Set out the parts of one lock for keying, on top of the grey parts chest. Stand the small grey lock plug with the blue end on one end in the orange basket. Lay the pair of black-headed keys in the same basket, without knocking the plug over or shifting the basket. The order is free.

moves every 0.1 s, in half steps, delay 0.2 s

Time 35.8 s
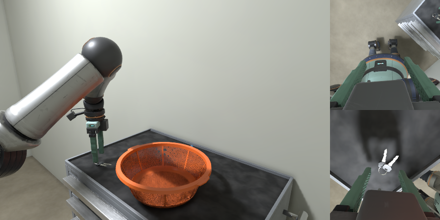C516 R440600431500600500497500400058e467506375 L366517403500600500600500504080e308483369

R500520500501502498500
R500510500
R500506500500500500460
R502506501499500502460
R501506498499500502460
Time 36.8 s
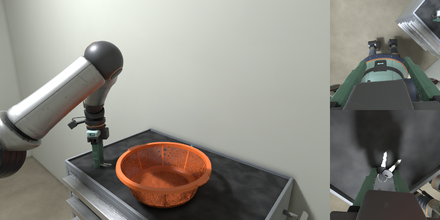C516 R440606432500600500495500400034e467508378 L365517403500600500600500504080e308483369

R501488498
R500472500
R499462502
R499466502
R500476500
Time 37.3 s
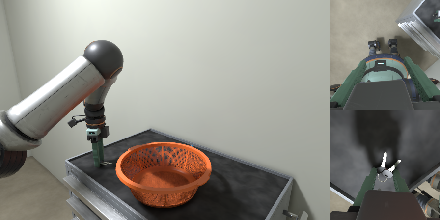C516 R440604431500600500495500400034e467507376 L366517403500600500600500504080e308483369

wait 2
R500500500
hold
R500498500
R508490496500506500500
R522478491500512500500
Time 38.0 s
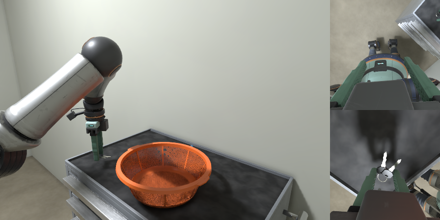C516 R440598431500600500495500400034e467506374 L366517403500600500600500504080e308483369

R538458483500522500500
R552440477500532500500e509486442
R563430470500540500500e507486435
R570430467498542499500e504488435
R576442465498542499500e502492441
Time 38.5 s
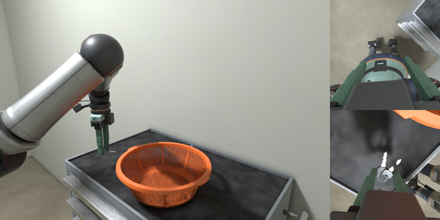C516 R448590428500600501479501402034e469504365 L366517403500600500600500504080e308483369

R583458463498542499500e503496447
R591478459498544499500e503502452
R597496458498542499500e506506459
R597510458498540499500e505508466
R598520456498540499500e506510475
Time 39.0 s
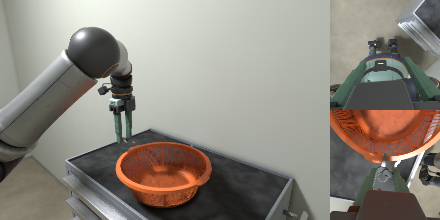C516 R470576419499600500442500419034e471503348 L365517403500600500600500504080e308483369

R598528456500540497500
R596534459500540497500
R585544464498536499500
R568552469498528499500
R547566480500520497500
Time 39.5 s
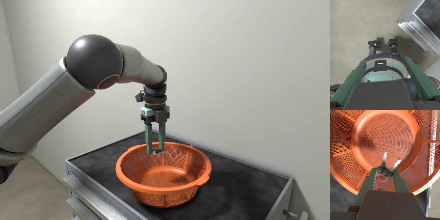C516 R496582407499600500415500447034e474507341 L366517403500600500600500504080e308484369

R527574488501512498500
R512570494
R503556500
R500538500
R500524500
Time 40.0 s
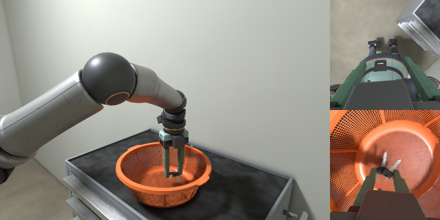C516 R508600402499600500408500461034e479514343 L366517403500600500600500504080e308483369

R500514500
R499508502
hold
hold
R500502500
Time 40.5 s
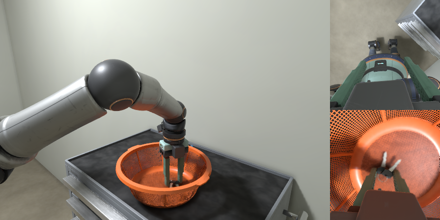C516 R508606403500600500408500461034e480516344 L365517403500600500600500504080e308483369

hold
R500498500
R500496500498500499512
hold
R499498502500500500500
hold
R500498500
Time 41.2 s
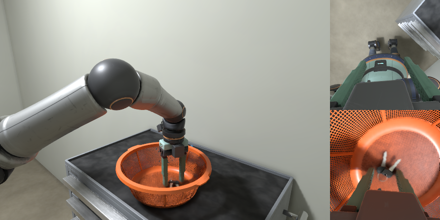C516 R508605403500600500408500461046e480516344 L366517403500600500600500504080e308484369

R500486500
R500470500
R500446500
R501426506501496498489
R506420519505486494500
R510424537506474489500
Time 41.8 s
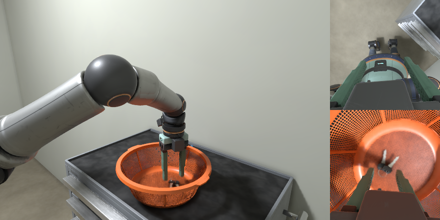C516 R508598403500600500408500461046e478513343 L366517403500600500600500504080e308483369

R517436558504458481500e495488524
R522450577505446474500e498492536
R525464586503442470500
R527476588500440467500
R527488590498438463500
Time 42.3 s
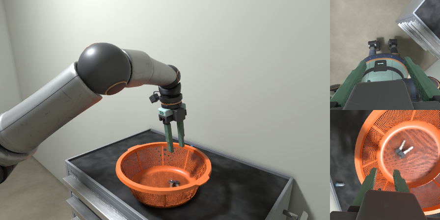C516 R511579415514599507425515435035e476509346 L366517403500600500600500504080e308483369

R527500590496438462500
R527514588492440461500
R525528584488444459500
R524544578485444456500
R523552572482446457500
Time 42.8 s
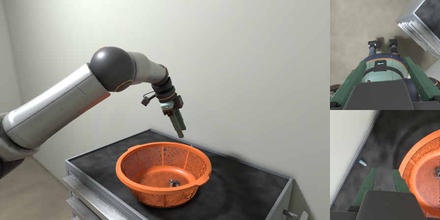C516 R518577439539590518481528406035e476511361 L366517403500600500600500504080e308483369

R519556567480450457500
R517552560480458460500
R512540547486468469500
R508524529492480481500
R503512512497490490500
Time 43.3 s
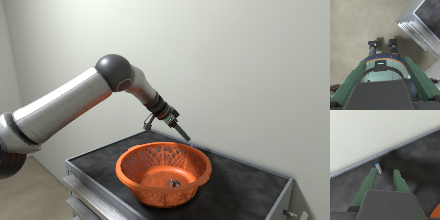C516 R523591459561574528535507406035e471515380 L366517403500600500600500504080e308483369

R500504503500498497500
hold
hold
hold
hold
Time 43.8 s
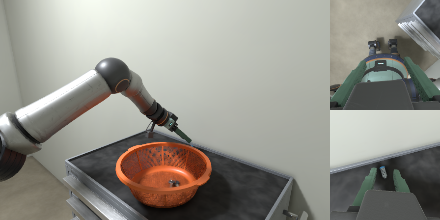C516 R524594463565570531543500410035e470517384 L366517403500600500600500504080e308483369

R504506501
R506516502
R509530504
R512540507500498500500
R512538507
R511530506
R506518505
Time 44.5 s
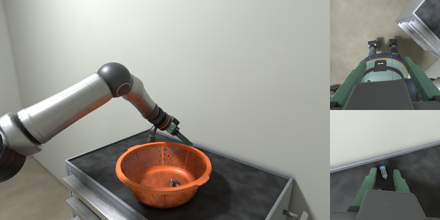C516 R526600464564570531544500410035e470521387 L366517403500600500600500504080e308483369

R503510500
hold
hold
hold
R500500500500500500465
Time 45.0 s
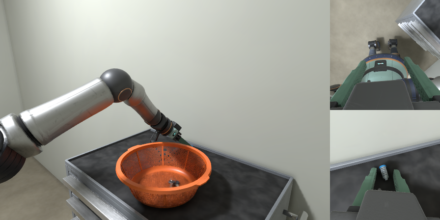C516 R528605464564570532544500410035e470524389 L366517403500600500600500504080e308483369

hold
hold
hold
hold
hold
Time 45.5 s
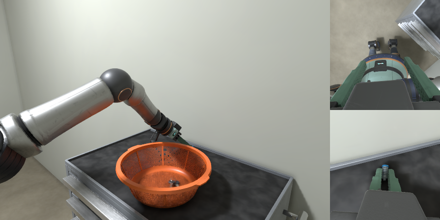C516 R528605464564570532544500410012e470524389 L366517403500600500600500504080e308483369

R500496500
R500488500
R500478500
R500468500
R500466500
R500472500
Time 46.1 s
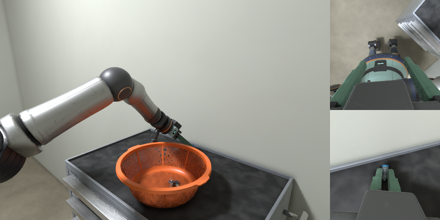C516 R528602465564570532544500410011e470523388 L366517403500600500600500504080e308483369

R500484500
hold
hold
hold
R496492495501502506500
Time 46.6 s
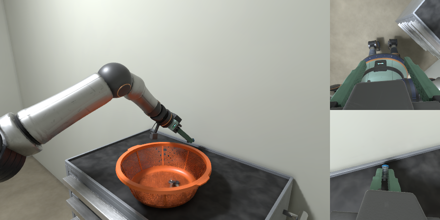C516 R528596464564570532544500410011e470520386 L366517403500600500600500504080e308483369

R494486485503504512500
R486476472508506523500
R482468461510508533500
R478462456512512541500
R475458454511514546500
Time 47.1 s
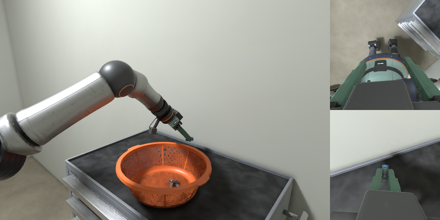C516 R526592460556576533540509409011e473519380 L366517403500600500600500504080e308483369

R473458452508514546500
R472460451508514546500
R473460450506514545500
R474464448504516545500
R471474446502516547500
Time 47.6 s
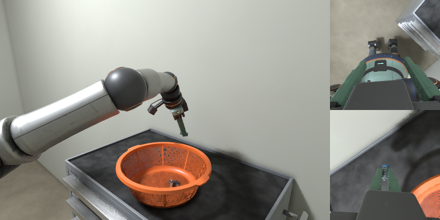C516 R519580448525590536520531407011e482521360 L366517403500600500600500504080e308483369

R471484443501516546500
R469494439501516546500
R465500436498518546500
R465504436495516546500
R468508436495516546500
